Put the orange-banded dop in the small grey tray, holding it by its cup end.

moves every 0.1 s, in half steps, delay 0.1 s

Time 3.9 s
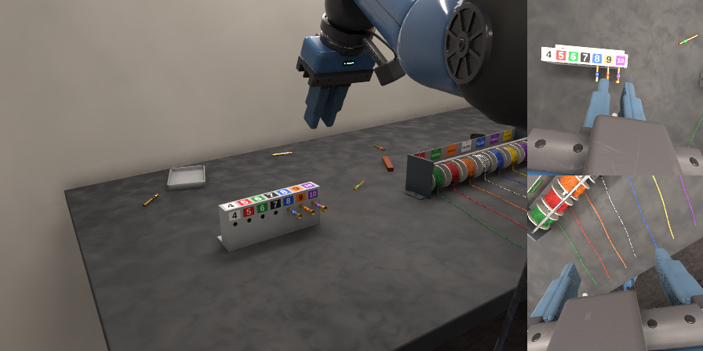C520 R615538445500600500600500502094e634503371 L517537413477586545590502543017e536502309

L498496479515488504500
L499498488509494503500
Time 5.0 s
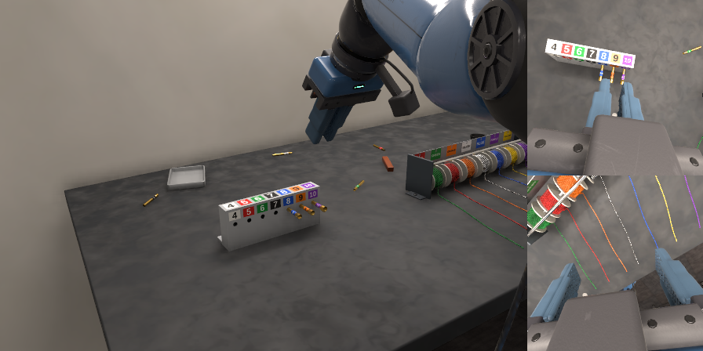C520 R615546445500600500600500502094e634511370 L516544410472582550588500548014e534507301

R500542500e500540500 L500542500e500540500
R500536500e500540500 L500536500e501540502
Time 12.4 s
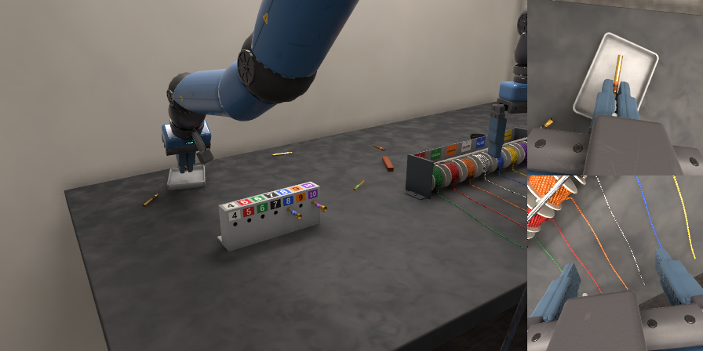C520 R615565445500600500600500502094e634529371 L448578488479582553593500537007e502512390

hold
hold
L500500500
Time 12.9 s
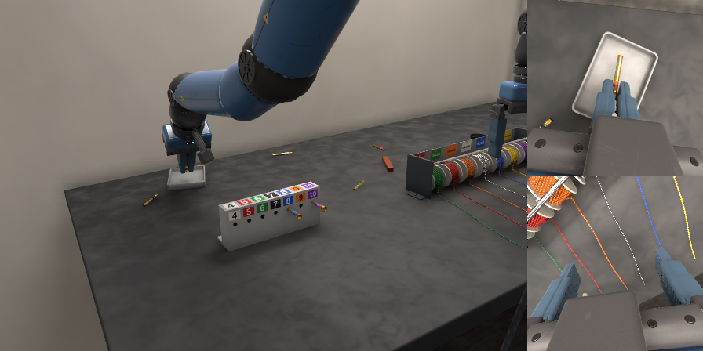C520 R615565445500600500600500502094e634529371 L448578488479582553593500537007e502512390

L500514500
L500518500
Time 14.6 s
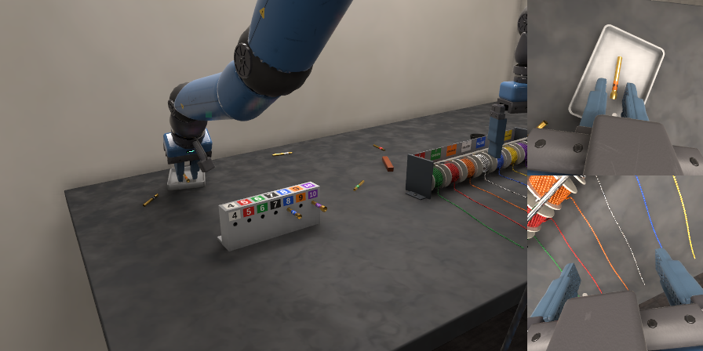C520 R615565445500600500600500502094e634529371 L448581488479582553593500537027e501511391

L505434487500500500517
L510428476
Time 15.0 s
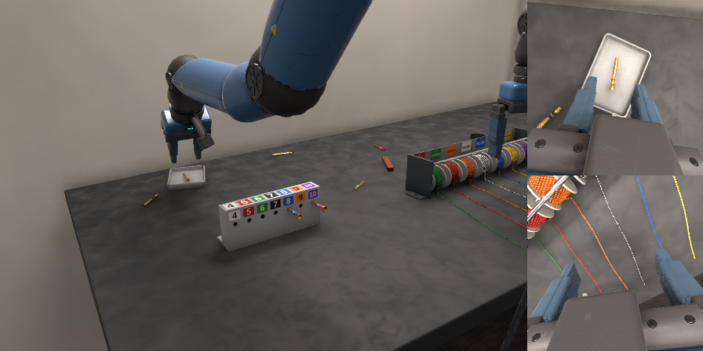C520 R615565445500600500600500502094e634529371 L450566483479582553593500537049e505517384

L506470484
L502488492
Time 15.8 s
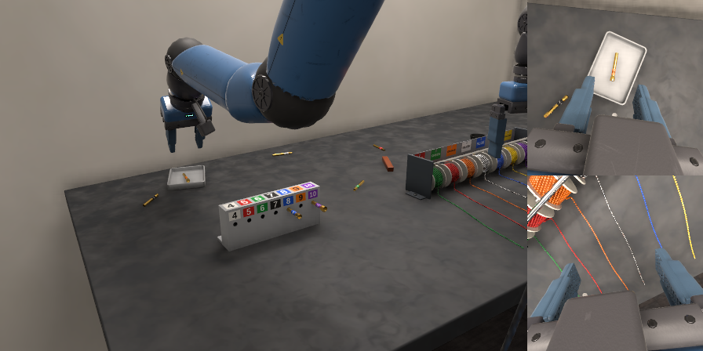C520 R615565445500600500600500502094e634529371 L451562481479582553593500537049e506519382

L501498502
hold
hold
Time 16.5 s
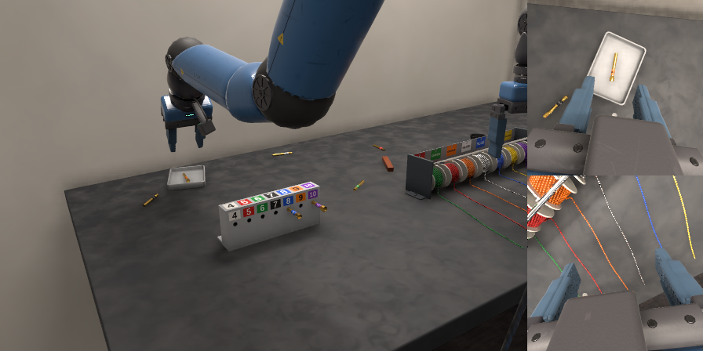C520 R615565445500600500600500502094e634529371 L451562481479582553593500537049e506519383

hold
hold
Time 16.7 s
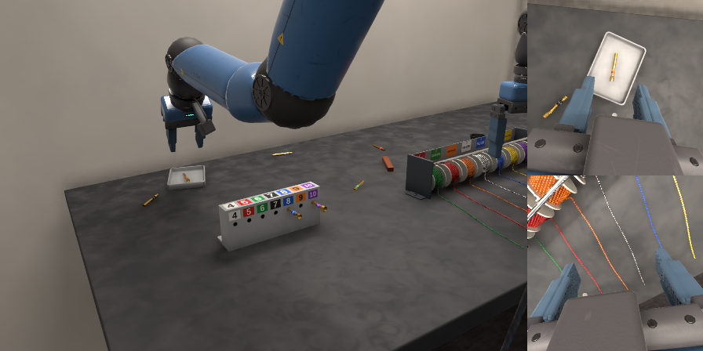C520 R615565445500600500600500502094e634529371 L451562481479582553593500537049e506519383

hold
hold
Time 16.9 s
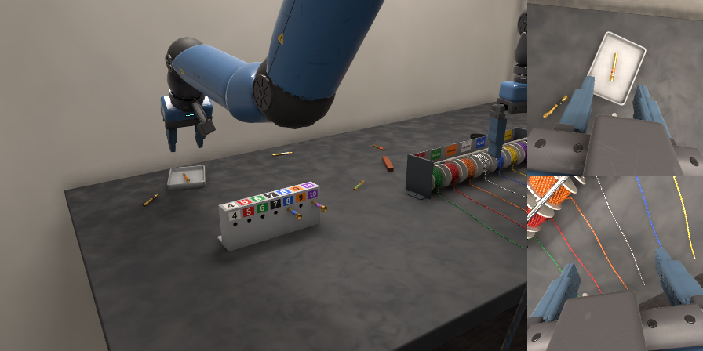C520 R615565445500600500600500502094e634529371 L451562481479582553593500537049e506519383

done
